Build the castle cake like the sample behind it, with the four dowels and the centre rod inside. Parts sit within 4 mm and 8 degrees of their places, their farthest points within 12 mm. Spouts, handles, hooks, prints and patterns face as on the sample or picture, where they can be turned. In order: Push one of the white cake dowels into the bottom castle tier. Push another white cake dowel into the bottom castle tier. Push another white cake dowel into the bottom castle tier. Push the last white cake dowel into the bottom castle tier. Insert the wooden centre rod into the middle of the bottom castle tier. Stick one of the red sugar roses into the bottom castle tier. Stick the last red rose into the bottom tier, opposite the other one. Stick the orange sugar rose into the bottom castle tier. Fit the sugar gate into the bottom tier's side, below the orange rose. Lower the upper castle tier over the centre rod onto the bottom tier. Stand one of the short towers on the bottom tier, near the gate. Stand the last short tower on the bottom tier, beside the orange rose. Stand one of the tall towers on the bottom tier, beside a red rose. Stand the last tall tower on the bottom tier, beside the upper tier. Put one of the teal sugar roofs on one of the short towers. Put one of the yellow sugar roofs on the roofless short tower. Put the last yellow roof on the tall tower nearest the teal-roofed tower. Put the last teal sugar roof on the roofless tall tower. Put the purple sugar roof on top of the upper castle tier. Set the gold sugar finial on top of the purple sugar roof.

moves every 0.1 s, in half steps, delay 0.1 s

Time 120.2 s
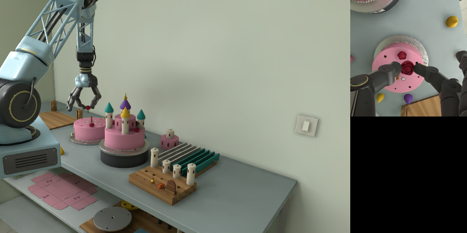C517 R387610633502600499412501452021t500475676i530595676m500519677r470595676e411476544

R479530605502472500500e494580571
R485532603502474500500e492584569
R486536601502476500500e487588566
R491540594502480500500e484588559
R492542579502484502500
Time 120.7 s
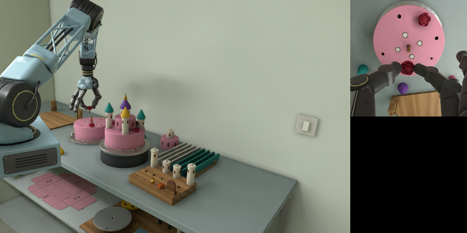C517 R382618659502600499426501433021t500475676i530595676m500519677r470595676e409496560

R496538550504490499500
R500530520504496499500
R501514504
hold
hold
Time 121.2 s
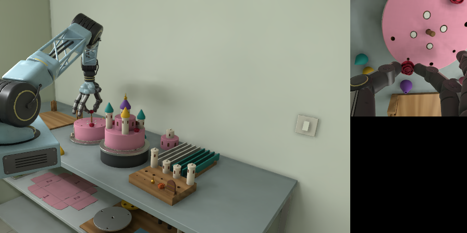C517 R381627670502600500432501427021t500475676i530595676m500519677r470595676e407509568

hold
hold
hold
R502504498
R502508498500500502500
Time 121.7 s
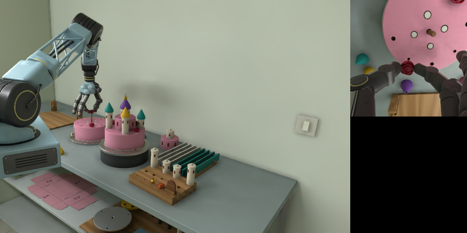C517 R381627670502600501432502427021t500475676i530595676m500519677r470595676e407509568

R500510498
R500512498
R500514498
R500514500
hold
